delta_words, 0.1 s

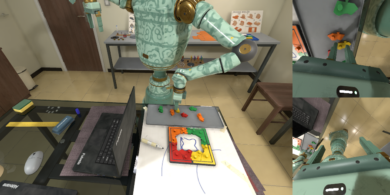R -290 183 873, 0 100 0, -65 0 76, 110. L 172 593 643, 0 100 -1, 27 1 96, 24. Base. Camera 1390, -2 63 78, 100 3 0

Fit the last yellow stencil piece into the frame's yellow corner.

R right 0 L right 8 down 12 near 3 tipaway 0 B500500500
